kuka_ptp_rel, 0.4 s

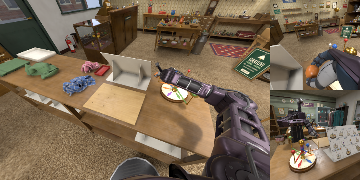R joints 64 57 -70 104 25 -69 131, 617 -265 190, 62 34 -71, 48 -88 0, 30, tips 13 17 104, 20 60 105, 6 60 105, -9 36 47, -18 35 43. Torso joints 690. Base. Head -10 47. Camera 129 -17 591, 67 -12 -73, -17 -98 0

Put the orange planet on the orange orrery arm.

PTP_REL {A1 -0.01, A2 1.37, A3 2.05, A4 -5.12, A5 1.04, A6 0.61, A7 -1.12}
GRIP(15.5)
